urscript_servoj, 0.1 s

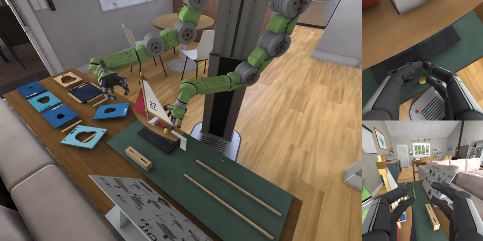R joints 49 17 46 19 138 -141 46, 537 -366 1026, 48 88 -7, 88 -48 -1, 36, tips 18 -26 146, 18 26 146, -18 26 147, -18 -25 147. L joints -51 1 21 69 20 -79 119, 414 -194 762, 30 -30 -91, -70 -71 0, 0, tips 19 6 147, 18 -6 147, -18 -16 147, -18 16 147. Torso joints 743. Base. Camera 991 135 1452, -65 -30 -70, -41 91 -1
servoj([0.8551, 0.2931, 0.8067, 0.3327, 2.4073, -2.4681, 0.7961]) # right
rq_move(182) # right
set_thumb([0.018, -0.026, 0.146]) # right
set_index([0.018, 0.026, 0.146]) # right
set_middle([-0.018, 0.026, 0.147]) # right
set_ring([-0.018, -0.025, 0.147]) # right
servoj([-0.8851, 0.0245, 0.3612, 1.2115, 0.3417, -1.3731, 2.0756]) # left
rq_move(255) # left
set_thumb([0.019, 0.006, 0.147]) # left
set_index([0.018, -0.006, 0.147]) # left
set_middle([-0.018, -0.016, 0.147]) # left
set_ring([-0.018, 0.016, 0.147]) # left
set_torso([0.743])
set_base([0.000, 0.000, 0.0000])

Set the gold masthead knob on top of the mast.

servoj([0.8551, 0.2919, 0.8078, 0.3332, 2.4074, -2.4683, 0.7965]) # right
rq_move(183) # right
set_thumb([0.018, -0.025, 0.146]) # right
set_index([0.018, 0.027, 0.146]) # right
set_ring([-0.018, -0.025, 0.146]) # right
servoj([-0.8863, -0.0012, 0.3866, 1.2431, 0.3558, -1.4117, 2.0893]) # left
set_thumb([0.019, 0.002, 0.145]) # left
set_index([0.018, -0.001, 0.145]) # left
set_middle([-0.018, -0.011, 0.145]) # left
set_ring([-0.018, 0.011, 0.145]) # left
set_base([0.000, 0.000, 0.0002])
